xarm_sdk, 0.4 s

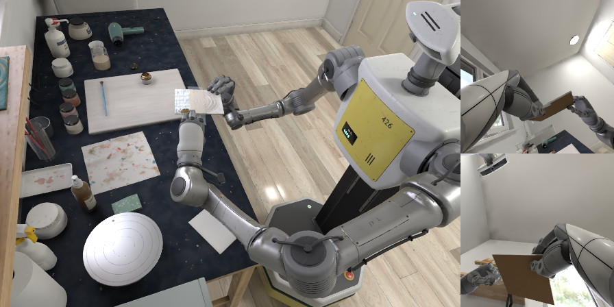R 458 -357 264, 73 57 37, -35 -14 92, 0, tips 17 40 134, 25 57 136, 7 54 136, -11 51 131. L 561 -222 289, -29 -88 -37, 8 36 -93, 0, tips 17 -41 136, 18 -56 136, 7 -47 80, -11 -43 72. Camera 744 410 927, -28 -58 -76, -94 34 9
right.set_servo_cartesian([458.4, -357.2, 264.2, 68.2, 5.5, 125.7])
right.set_gripper_position(0)
right.move_thumb(16.8, 40.0, 133.8)
right.move_index(25.3, 57.2, 135.6)
right.move_middle(6.9, 54.3, 135.6)
right.move_ring(-10.9, 51.4, 131.4)
left.set_servo_cartesian([560.6, -222.1, 288.6, -111.6, -2.1, 162.7])
left.set_gripper_position(0)
left.move_thumb(16.8, -40.9, 135.6)
left.move_index(17.8, -56.0, 135.8)
left.move_middle(6.9, -47.0, 80.0)
left.move_ring(-10.7, -43.2, 71.6)

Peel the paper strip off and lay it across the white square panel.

right.set_servo_cartesian([458.4, -357.2, 264.4, 68.1, 5.5, 125.7])
right.move_thumb(10.8, 59.9, 125.9)
right.move_index(22.0, 42.8, 129.3)
right.move_middle(6.0, 47.8, 132.1)
right.move_ring(-10.9, 46.7, 128.8)
left.set_servo_cartesian([560.6, -222.2, 288.6, -111.6, -2.1, 162.7])
left.move_thumb(19.8, -62.0, 127.5)
left.move_index(21.9, -35.7, 127.7)
left.move_middle(6.9, -47.0, 76.0)
left.move_ring(-10.7, -43.3, 67.4)
